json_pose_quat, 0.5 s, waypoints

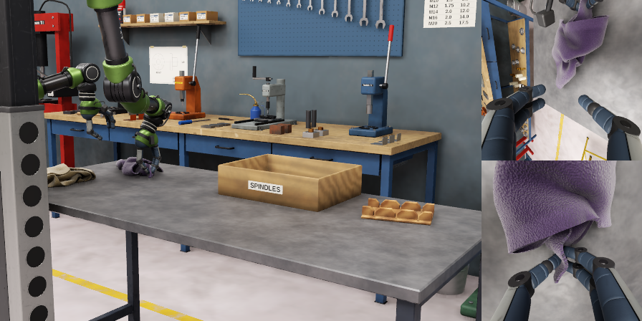R 461 -19 31, 9 -2 -100, 97 -24 10, 0, tips 0 -8 146, 12 10 147, -12 6 147. L 411 168 167, 59 1 -81, -81 -1 -59, 50, tips 0 34 145, 12 -33 147, -12 -33 147. Base. Camera -1131 -1634 458, 79 59 -17, 60 -80 0
{"right": {"position": [0.461, -0.019, 0.031], "rotation": [0.038, 0.786, 0.616, 0.029], "gripper": 0.000, "thumb": [0.000, -0.008, 0.146], "index": [0.012, 0.010, 0.147], "middle": [-0.012, 0.006, 0.147]}, "left": {"position": [0.411, 0.168, 0.167], "rotation": [0.220, -0.677, 0.669, -0.216], "gripper": 0.050, "thumb": [0.000, 0.034, 0.145], "index": [0.012, -0.033, 0.147], "middle": [-0.012, -0.033, 0.147]}, "base": [0.000, 0.000, 0.000]}

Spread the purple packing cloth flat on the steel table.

{"right": {"position": [0.460, -0.023, 0.058], "rotation": [0.087, 0.782, 0.613, 0.068], "thumb": [0.000, 0.021, 0.129], "index": [0.012, -0.013, 0.136], "middle": [-0.012, -0.016, 0.135]}}
